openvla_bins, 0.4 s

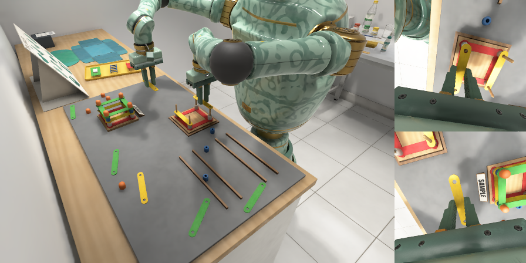R -182 -189 912, 2 78 63, -82 38 -44, 17. L 22 -118 879, 2 78 63, -82 38 -44, 17. Base. Camera 550, -2 -78 -63

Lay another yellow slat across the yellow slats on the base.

128 128 128 128 128 128 21 128 148 143 128 128 128 21 128 128 128
